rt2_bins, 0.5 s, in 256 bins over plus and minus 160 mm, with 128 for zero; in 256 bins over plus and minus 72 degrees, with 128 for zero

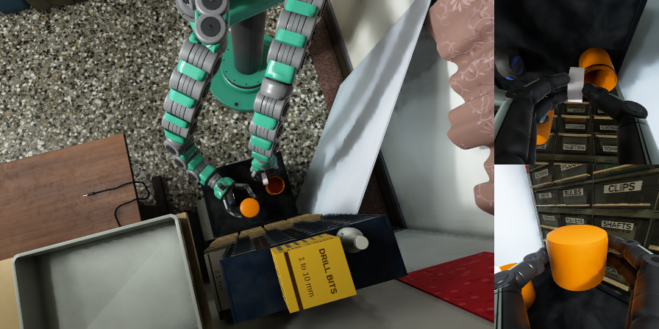R 782 -389 655, 89 45 0, 45 -89 0, 69, tips 0 -42 145, 12 44 147, -12 44 147. L 705 -275 654, 31 -9 -95, 24 97 -2, 13, tips 0 14 143, 12 -16 145, -12 -16 146. Camera 810 -403 1859, -14 7 -99, 44 90 0

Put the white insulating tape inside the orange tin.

0 128 128 128 128 128 128 146 128 128 128 128 128 128 128 128 128 162 152 126 129 140 119 255 128 128 128 128 128 128 128 128 128
